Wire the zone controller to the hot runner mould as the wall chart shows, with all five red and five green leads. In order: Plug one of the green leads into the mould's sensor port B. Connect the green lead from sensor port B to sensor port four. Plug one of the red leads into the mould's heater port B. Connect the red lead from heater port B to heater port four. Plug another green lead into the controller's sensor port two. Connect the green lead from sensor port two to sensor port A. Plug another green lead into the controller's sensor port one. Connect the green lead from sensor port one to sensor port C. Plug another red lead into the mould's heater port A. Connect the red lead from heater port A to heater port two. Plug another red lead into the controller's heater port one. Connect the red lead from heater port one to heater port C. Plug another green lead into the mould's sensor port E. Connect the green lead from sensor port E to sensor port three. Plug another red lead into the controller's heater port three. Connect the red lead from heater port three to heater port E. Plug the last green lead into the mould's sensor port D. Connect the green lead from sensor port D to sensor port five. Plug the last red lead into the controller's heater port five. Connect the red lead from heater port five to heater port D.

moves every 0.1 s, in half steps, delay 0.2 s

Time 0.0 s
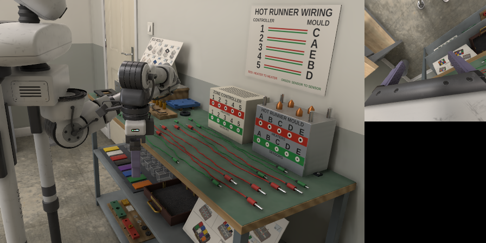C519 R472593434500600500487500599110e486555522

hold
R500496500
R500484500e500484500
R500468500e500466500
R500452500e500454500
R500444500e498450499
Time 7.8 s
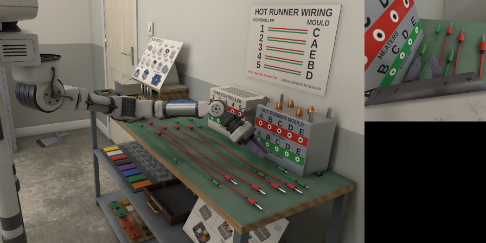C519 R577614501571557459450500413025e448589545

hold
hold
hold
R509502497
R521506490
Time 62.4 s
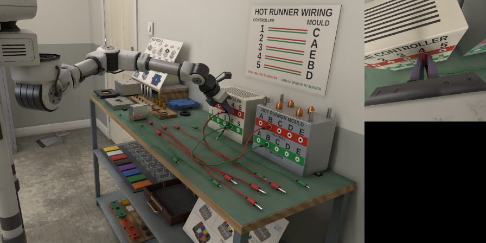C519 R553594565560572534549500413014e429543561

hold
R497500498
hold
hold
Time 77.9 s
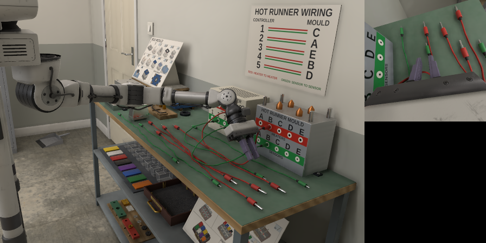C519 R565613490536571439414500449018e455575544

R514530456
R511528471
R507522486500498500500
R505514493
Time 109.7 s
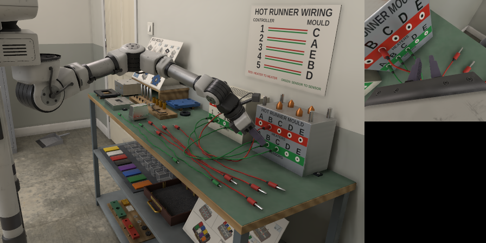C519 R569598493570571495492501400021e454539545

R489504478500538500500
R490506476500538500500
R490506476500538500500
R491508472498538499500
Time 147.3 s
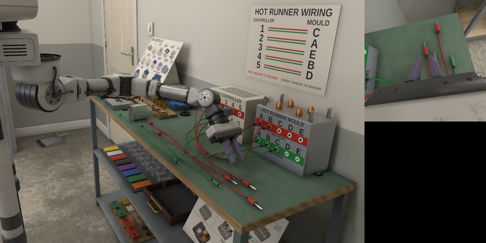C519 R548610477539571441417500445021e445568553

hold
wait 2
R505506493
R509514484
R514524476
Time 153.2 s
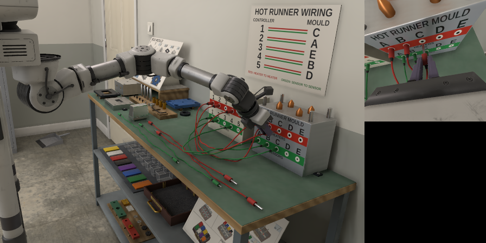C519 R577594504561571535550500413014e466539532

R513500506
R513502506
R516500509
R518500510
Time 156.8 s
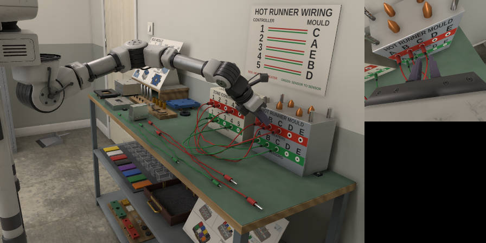C519 R571583502567572518526500403019e456534541

R454496483500542500500
R455500484499540502500
R454500483499540502500e453506533
R452504481499542502500e450510534
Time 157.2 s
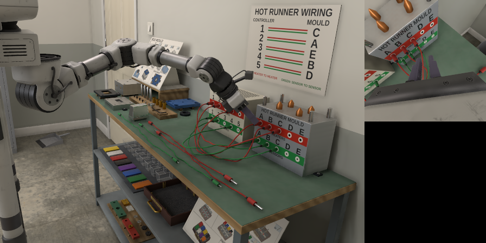C519 R561582498570572498497501400019e445535550

R450504480498542499500
R450506480498542499500
R448506481499540502500
R444508478499540502500
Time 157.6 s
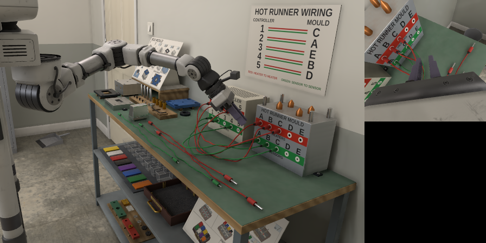C519 R551582494567571478468501405019e435538557

R442512475500542500500
R443516473498542499500
R443522473499542502500
R444532471499540502500
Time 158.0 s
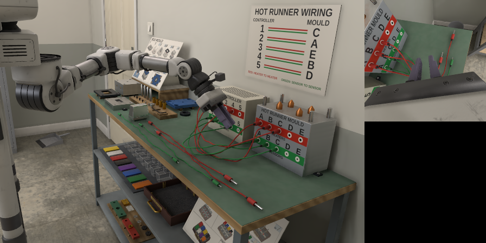C519 R539584489558571459442501419019e428546561

R445544467500540500500
R452566464500538500500
R460580463499536502500
R475586466499528502500
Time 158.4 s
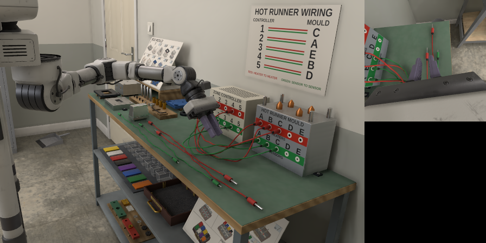C519 R528593483544571445422501438019e425558563

R489578473500518500500
R498562482
R502542490500504500500
R502522497
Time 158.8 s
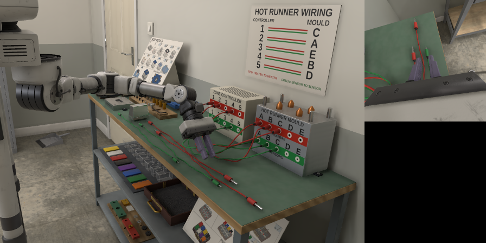C519 R525609477536571439414500450019e427569562

hold
hold
hold
hold
R503506492
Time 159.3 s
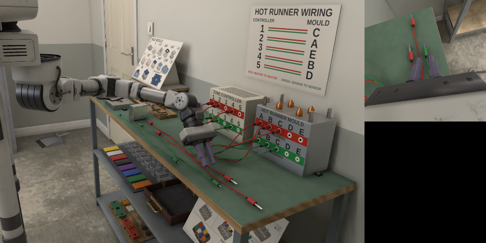C519 R525612477535571439413500450019e428570562

R509514484
R514524476
R518530471500498500500
R516532470
R514530476
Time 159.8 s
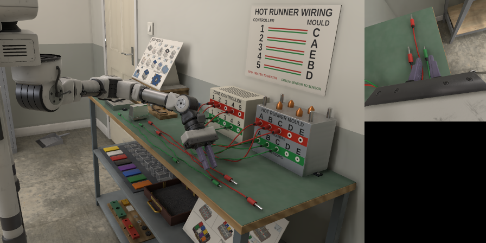C519 R527615473535571439413500450019e432572560

R509524484
R504518491
R503512495
R501508498
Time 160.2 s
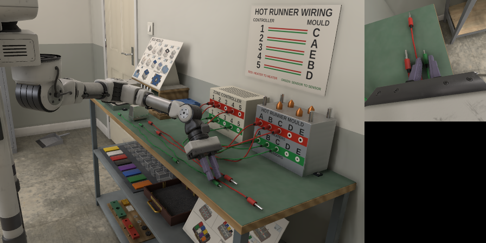C519 R530621469536571439414500450019e435574558

hold
hold
R500500500500500500481
hold
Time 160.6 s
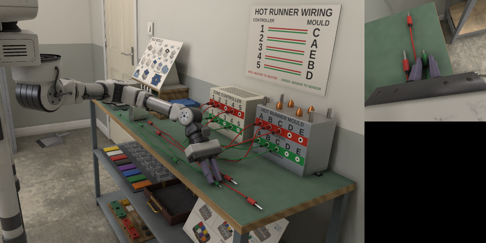C519 R530622468536571439414500450019e435574557

hold
hold
hold
hold
hold
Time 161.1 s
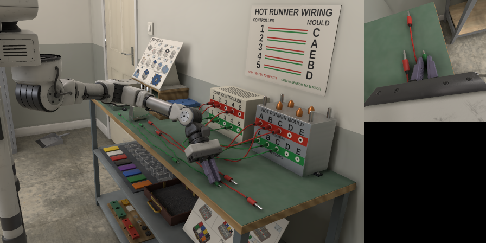C519 R530623468536571439414500450010e435574557

hold
R501490498
R503478495
R509460487500498500500
R514446476500496500500
R525434461500494500500
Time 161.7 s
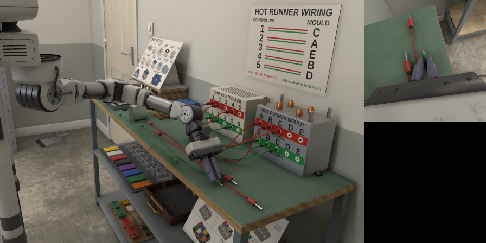C519 R531618467536571439414500449010e437572557

R535428446500488500500
R546430437500480500500
R554438436501472498500
R556454451501466498500
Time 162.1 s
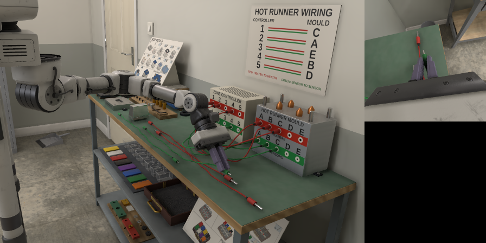C519 R537604457541571442418500442010e447561553

R554468472499462497500
R552480492498458499500
R551488504500458500500
R550492513500460500500
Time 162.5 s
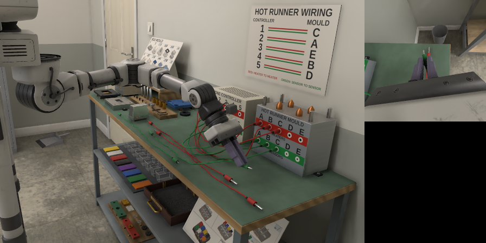C519 R548597450554571455436500423010e457550545

R546494517501460498500
R545496524501458498500
R545498526501458498500
R544504531500460500500
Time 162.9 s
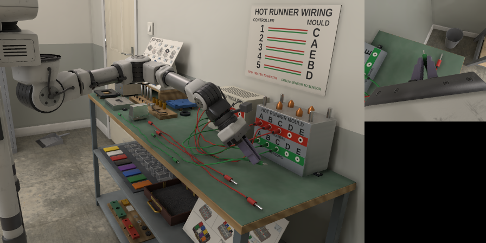C519 R558596453565571473461500408010e462548539

R542506534500460500500
R543508537500460500500
R541510538501460498500
R542514541501460498500
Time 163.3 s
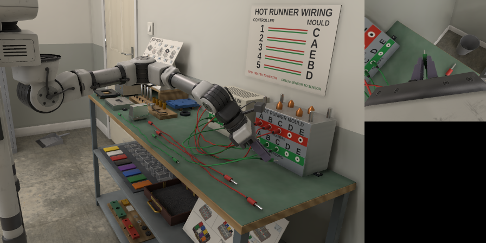C519 R567597460570571492489500401010e467549533

R541516543500460500500
R541518546500460500500
R544522550500460500500
R546528554501460498500
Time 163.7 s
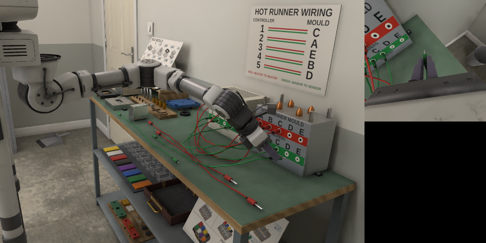C519 R576600469569571512517500402010e472551526

R549532556501462498500
R550534551500470500500
R546534546502478501500
R537526535503486499500
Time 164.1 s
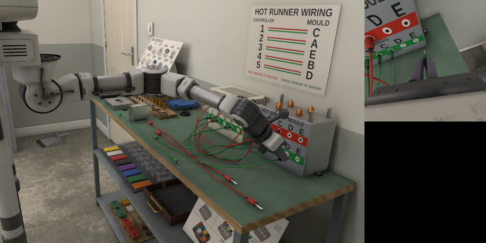C519 R586607480563572529543500409010e478555517

R524518522501494498500
R513508509
hold
R500500500
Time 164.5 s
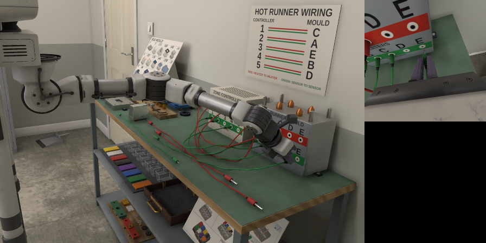C519 R592611485561571534548500412010e480558513

hold
hold
hold
hold
R504502505500496500500
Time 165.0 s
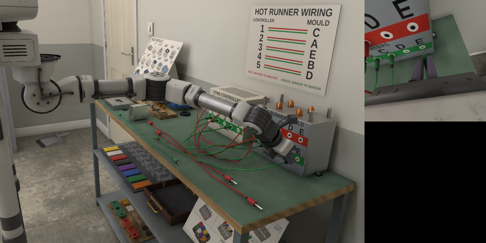C519 R592611485562571534548500412010e480558513

R508502510500492500500
R510502510500492500500
R512500508
R513500506
R514500507
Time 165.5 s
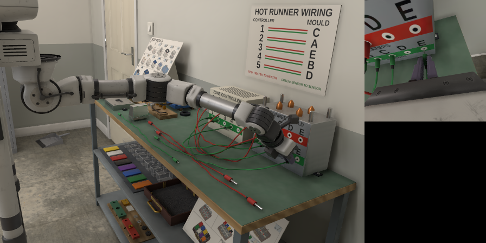C519 R594611487560571537552500415010e481559510

R515502510
R518502513
R518502513
R520502514
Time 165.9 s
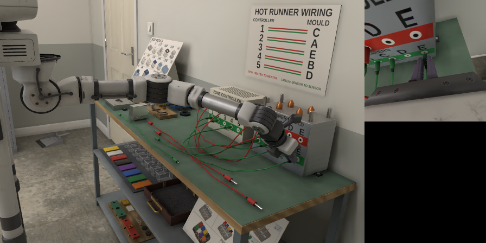C519 R596611488560571536552500415010e481559508

hold
hold
R504502505
R499502502
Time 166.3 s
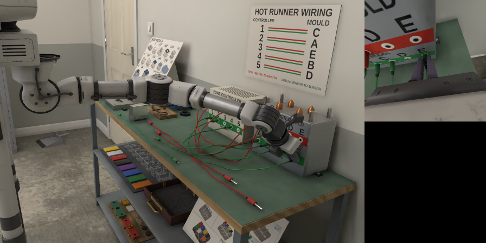C519 R597611488559572536552500415010e482560507

R497502501
hold
hold
hold
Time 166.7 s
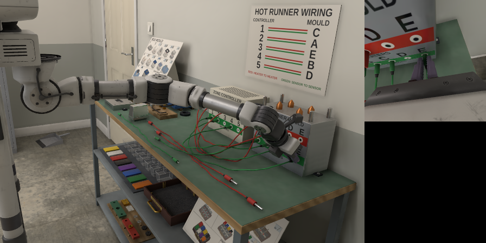C519 R597611488560571536552500414010e482560508

hold
R497502501500500500510
R497502501500500500509
hold
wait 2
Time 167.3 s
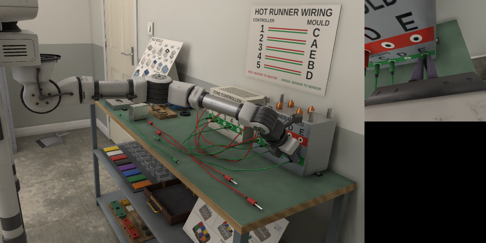C519 R597611488561571536551500414011e481560509

hold
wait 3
R497488498
R491474496500498500500
R479454495500494500500
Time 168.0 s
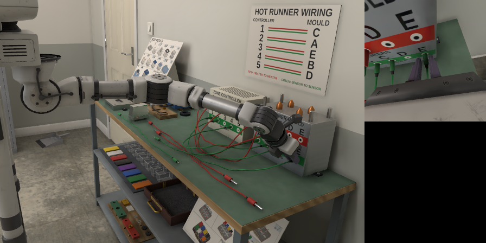C519 R597611488560571536552500414019e481559509

R466440496500488500500
R450428502500482500500
R435424509500474500500
R425432521500468500500e486448524
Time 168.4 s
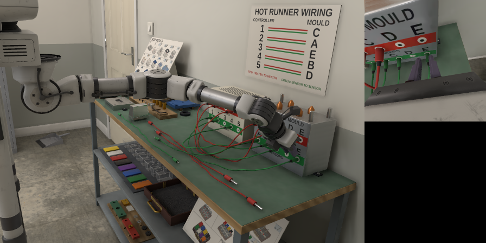C519 R591601487558571540556500417019e480552513

R419444529500464500500
R417460540499462502500
R418472545501460503500
R418484548502460501500
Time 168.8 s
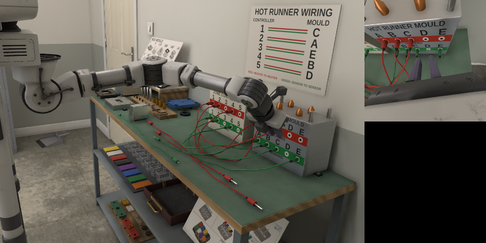C519 R576588492549571552573499432019e475543519

R417488550500462500500
R415494553500462500500e472470534
R415498553500460500500e469452527
R412500553502460501500e467452526
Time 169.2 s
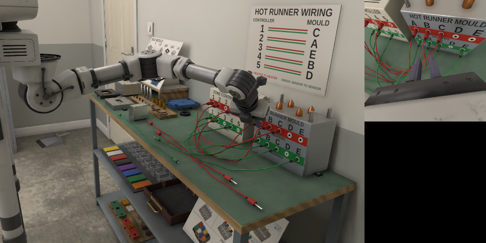C519 R559584502533571562589499454019e470539526

R410502552499462502500e467466530
R408504553499462502500e462462530
R406506552499462502500e462468530
R405508549500462500500
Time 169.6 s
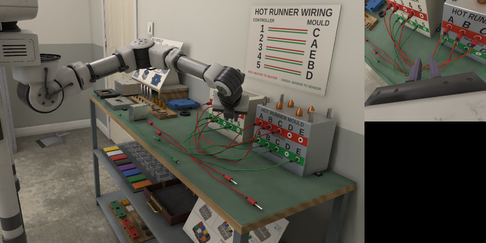C519 R541585513516571569598499479019e463530532

R405512549500462500500e459482535
R404514550499462502500e455472530
R404516550499462502500e453480533
R404522550499464502500e451496539
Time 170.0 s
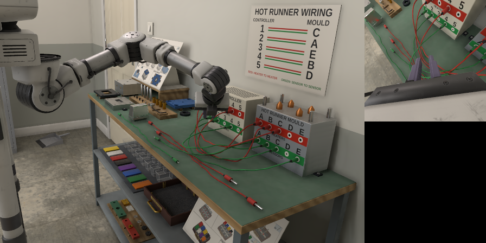C519 R522586523497571571600499505019e454525539

R406530552499464502500
R409540551500466500500
R411550551500468500500
R421560547499474502500e458508529
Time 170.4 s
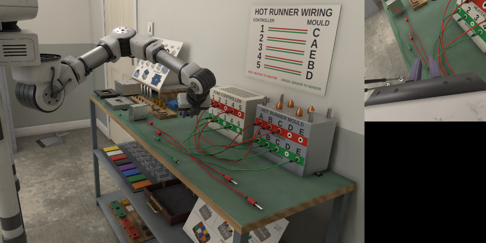C519 R502591534479571567595500530019e443526548

R433568548501478503500e467500519
R450568541502484501500e480510515
R465564529500488500500
R481550521498492499500
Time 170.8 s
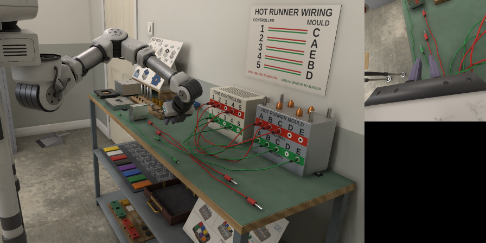C519 R487604544467570563589500546019e436527553

R490534515
R495518507
hold
R500500500
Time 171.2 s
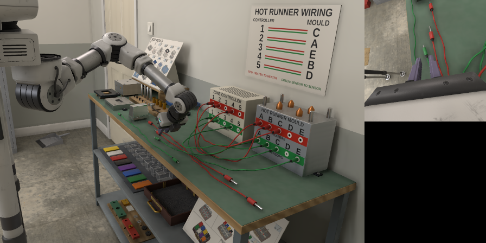C519 R483613548464571561586500550019e435532555

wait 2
R495506507
R491514516
R483522527500498500500
R479528534
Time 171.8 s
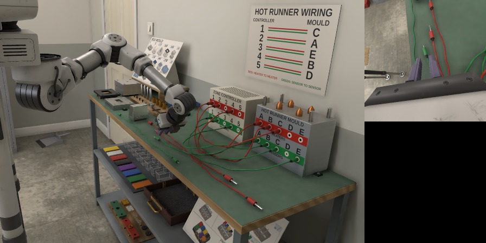C519 R482615549465571561586500550019e434532556

R480532532
R485530526
R490526518
R496520509
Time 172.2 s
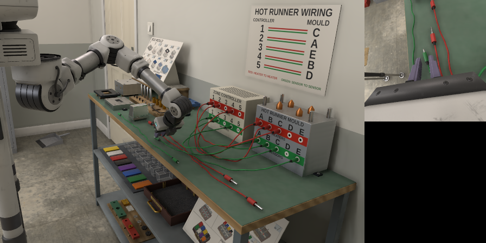C519 R478620555464571561586500551019e430535558

R497512505
R499506502
hold
R500502500
